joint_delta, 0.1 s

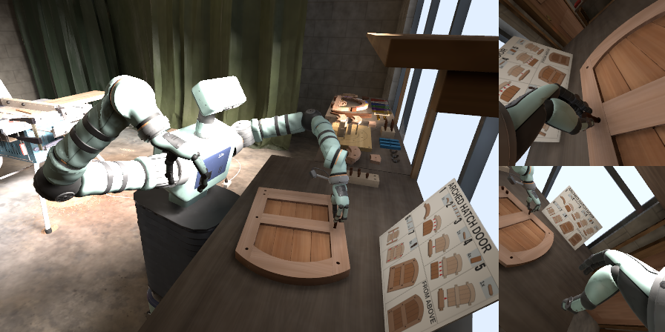R joints 127 115 -61 106 154 -116 51, 401 -386 346, 0 0 -100, 96 29 0, 59, tips 12 3 104, 18 75 105, 3 75 105. L joints 114 57 -94 92 110 -50 28, 619 76 70, -2 3 -100, -70 72 3, 5, tips 13 -28 104, 21 -46 106, 5 -46 105. Torso joints 130. Base. Camera 805 -761 641, -49 76 -43, 83 55 1

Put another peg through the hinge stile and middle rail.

R500500500500500501500499t500499500 L487496496501481515502495t502489497i498507498m500504498 B500500500
